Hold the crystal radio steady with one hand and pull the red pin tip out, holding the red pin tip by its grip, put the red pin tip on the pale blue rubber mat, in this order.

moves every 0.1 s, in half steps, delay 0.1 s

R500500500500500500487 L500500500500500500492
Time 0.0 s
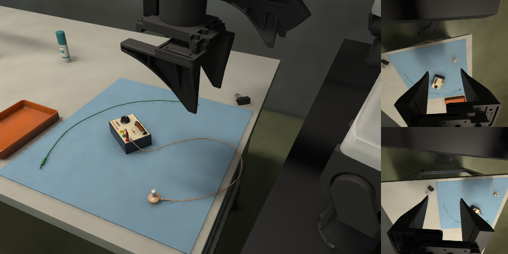C538 R545555395500600500450500414075 L508555337502600499449500414075

R484506495498500505500 L491504505501506504500
R460514488494498515484 L479512514505518509490
R427526479492496526500 L462524524512530515500
R400536473489496536488 L450534532515542520492
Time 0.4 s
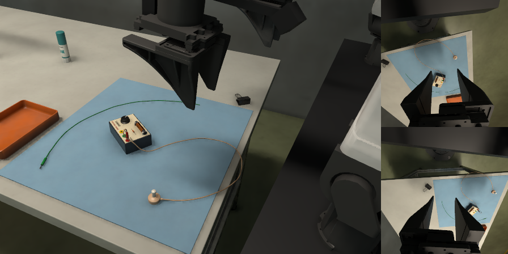C538 R541556393495600498450496413050 L506556338499600501444500417059

R384546470487496541500 L440540535519550523500
R381548469485494543487 L439542538522552522492
R381550467486494545500 L440542540524554521500
R383552467485494543488 L442544539526554519492
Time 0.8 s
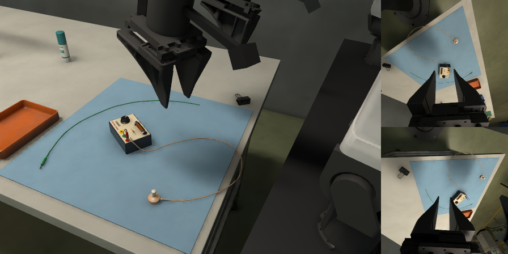C538 R522563388471595489456477413025 L496562344488598516423500436043

R381554467485494543500 L441544537527554518500
R383554467483494544487 L443546537531554515491
R385558466483494544500 L445550538531554510500
R387562467483494542500 L450554539530554509500
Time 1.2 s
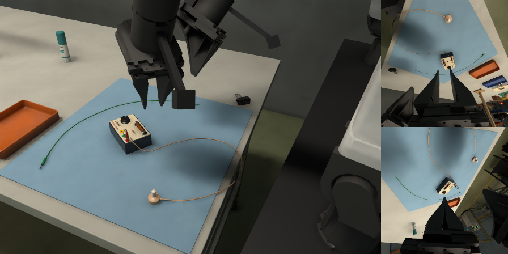C538 R501571381447582479468458415000 L486570351486592537406500465026

R397562472486496539500 L455552535530550507500
R414560477486496534500 L463548528527542505500
R435552482491496522500 L470542519520532502500
R451544487 L477536514511520501500
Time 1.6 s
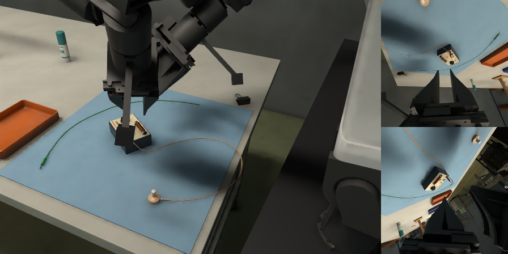C538 R484580376430565471481444419000 L478578357496584554400500492026

R470530491 L482526510
R482514496499500504500
hold
L492500503
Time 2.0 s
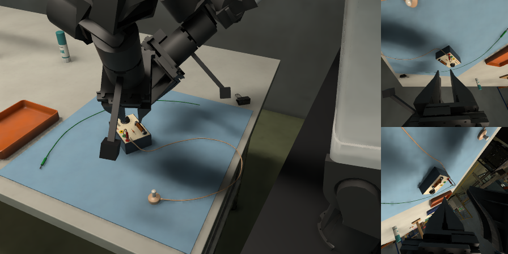C538 R479585375429563470483443420000 L476582358500583556400501498026

hold
R490514501 L491504505503502501500
R477524502501500497500 L489512510503504501500
R465536502 L484524514502504499500
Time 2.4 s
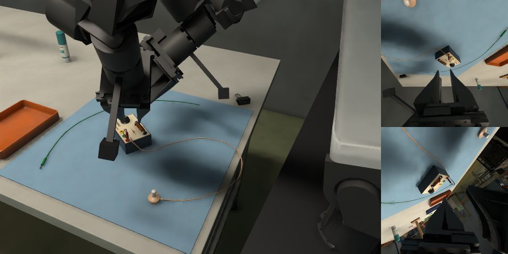C538 R478585375428563470484443420000 L476582359500582557400500499026

R461544503501500497500 L482534517501506497500
R465546502 L481538519501506497500
R473540501 L481538519501506497500
R483534500 L486536520
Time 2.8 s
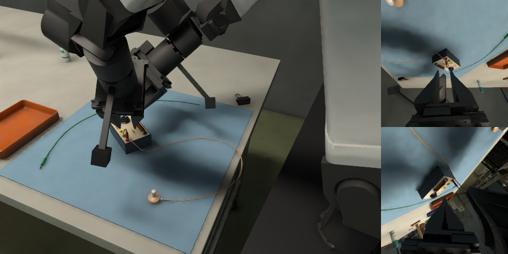C538 R472592375429564470483443419000 L473588361503582557400502502026

R490528501 L490532520500504500500
R499530503501500497500 L494528519
R506534506502500495500 L493522517
R517544511505500490500 L493518511
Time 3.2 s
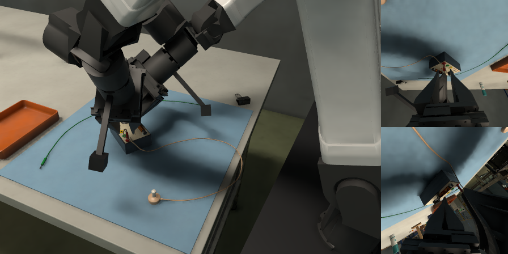C538 R471597375430565471482444419000 L472593364504582557400503504026

R528556514507500485500 L496516508
R533564516509500482500 L498512505
R532566519
hold
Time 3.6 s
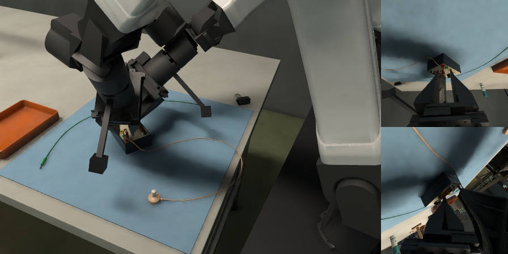C538 R471598375430565471482444419000 L471595365504582557400502504026

hold
R578632530518500460500 L504500501500500500487
R618688542524500441500 L508498499500500500474
R625698548527500438500
R625696548 L504498499
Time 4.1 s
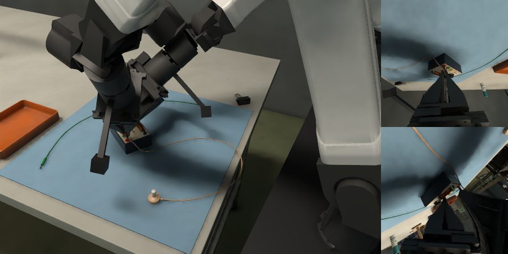C538 R472598375430566471482445419000 L472595365505582557400503504004

R625696550525502438500
R635706553526502436500 L503496501
R682752562534500416500 L496486508503500503500
R727798582543498398500 L488472515506500506500
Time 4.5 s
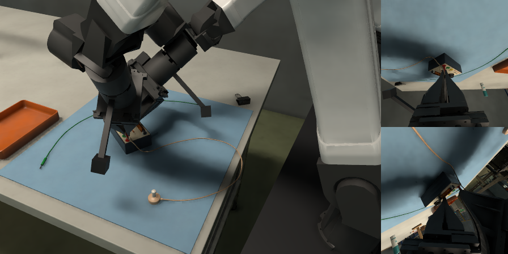C538 R472598375431566471481445418000 L472595365504582557400502504004

R735804586544498396500 L486458520509502507500
R735802586 L484444520511502509500
L482434521
L481428524
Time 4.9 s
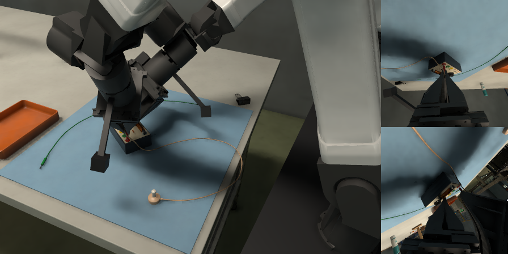C538 R472599375432567472481446418000 L471593365504582558400502504004

L483436523
L494458513
hold
R725792583542500401500 L510492503
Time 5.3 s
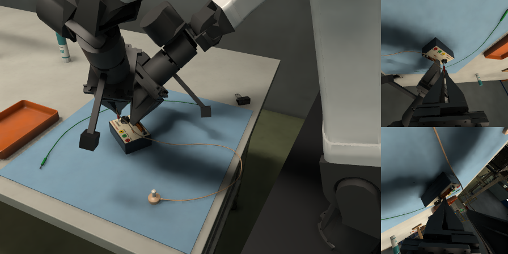C538 R472599375432567472481446418000 L468584368500579561400496505004

R678746568533500419500
R624692546524500441500
R577632528517500462500
R539580516510500480500
R534568512509500482500
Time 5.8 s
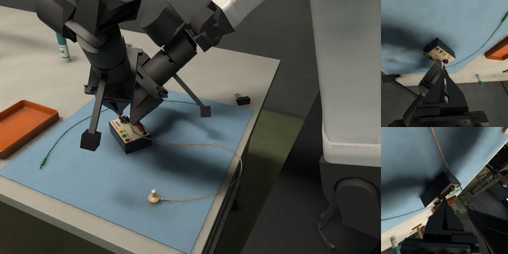C538 R471598375430565471481444419000 L469584367501580560400498505004

R534568512
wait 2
R514524510506500494500 L501500496493496498500
R498482505503500501500 L499508484482488498500
R499458504501500504500 L491516469467480497500
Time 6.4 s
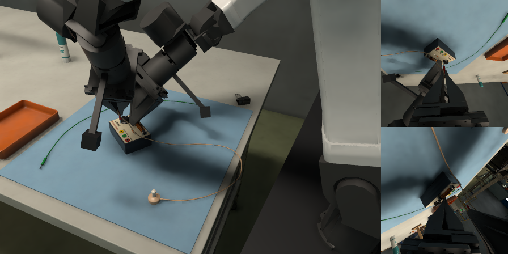C538 R470597375430564470482443420000 L469584367501581559400498503004

R507438508 L486522460458474495500
R524410515 L486526452451470494500
R535392522499500504520 L489528449451468492500
R547398526 L489530451449468488500
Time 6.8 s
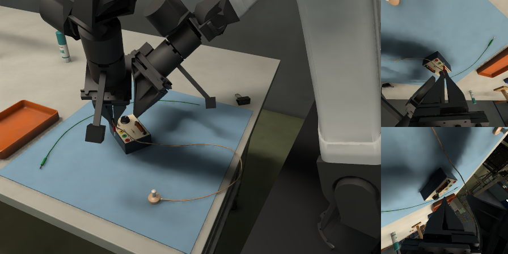C538 R474590376430565470482444419000 L467588360495593537401500488004

R553422526501500502540 L488532453451468487500
R550454523 L488534458452470485500
R542478517501500497500 L490538459452470483500
R527492512 L491540463453468480500
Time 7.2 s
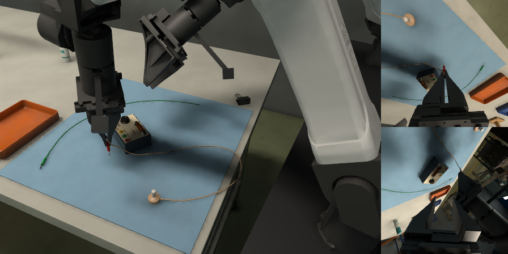C538 R481576380428563470483443419040 L465593351499600508405502470004

L494542464454468478500
L499544473461472480500
L500542483469478483500
R499488503 L502540489479484488500
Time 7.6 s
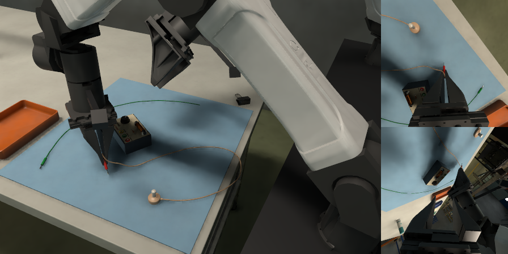C538 R484577381429564471482444419040 L464600346512598483412503452004

L501538491
L502532493
L502536493
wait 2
L502534493497498497514
hold
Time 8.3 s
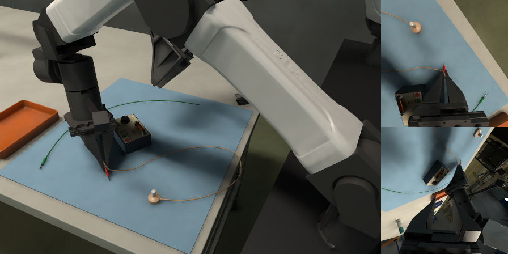C538 R484577381429565471482444419040 L464602345516596478414502448004

hold
L499522496
L499518496
L498506494
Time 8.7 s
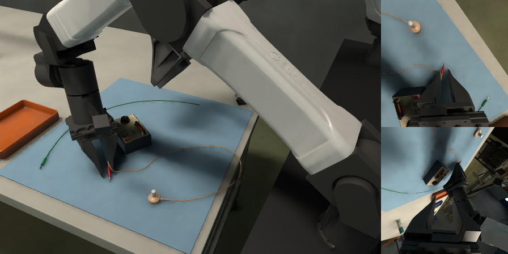C538 R484577381429565471482444419040 L464604345517596477414503448017

L499490492
L500464481
L498434469500498500507
L496412459
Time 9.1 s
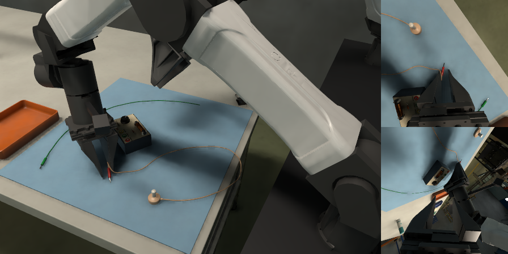C538 R484577381429565471482444419040 L465603344518596477415504448018

L497408454501500504508
L503420453
L506434456500502500508
L506450462
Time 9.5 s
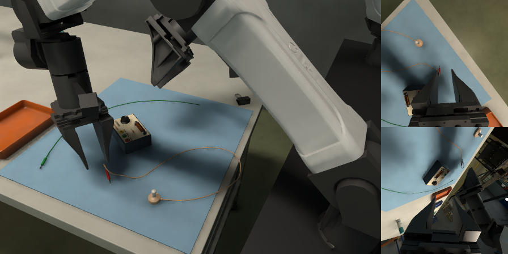C538 R484577381429565471482444419040 L464589337517596478415503447032

L504462469
L504474480
hold
L501492496498500501500
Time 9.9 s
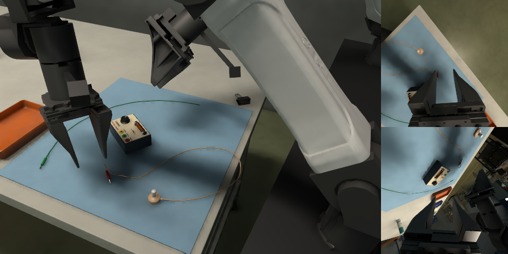C538 R484577381429565471482444419040 L465582332517596478415503448040

hold
hold
hold
hold
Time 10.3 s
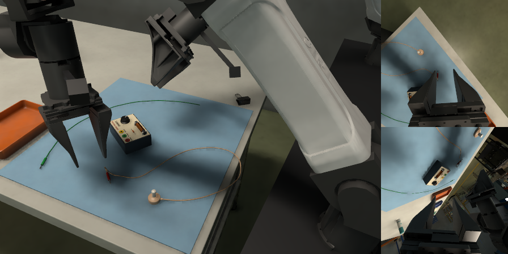C538 R484577381429565471482444419040 L465582332517596477415503448040

hold
hold
hold
hold
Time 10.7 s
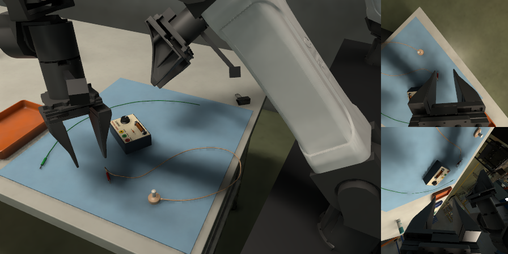C538 R484577381429565471482444419040 L465582332517596477415503448040

hold
hold
hold
hold
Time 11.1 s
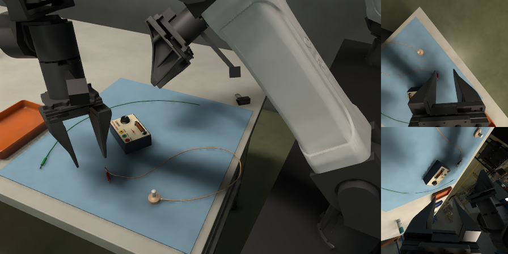C538 R484577381429565471482444419040 L465582332517596477415503448040

hold
hold
hold
hold
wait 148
done
